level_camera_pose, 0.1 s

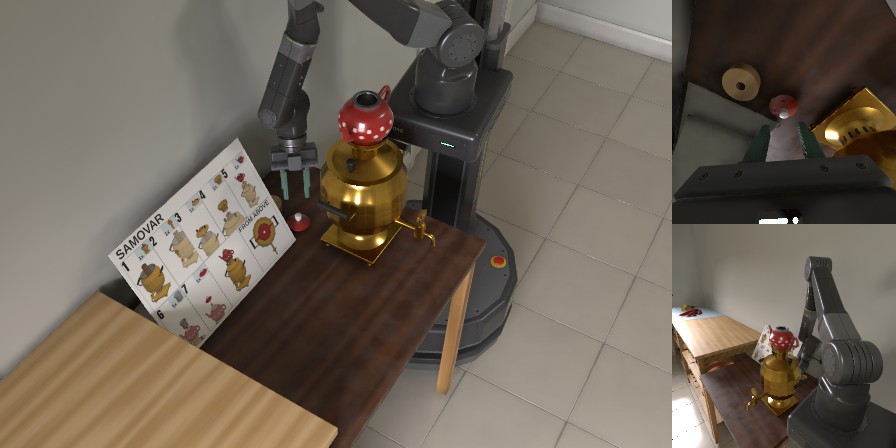R -98 1335 1361, 5 94 -34, 99 0 13, 40. Camera 1429, 0 73 69, 100 0 0
R476834590505594466599500513040

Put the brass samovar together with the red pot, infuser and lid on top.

R475837590504594466599500513040
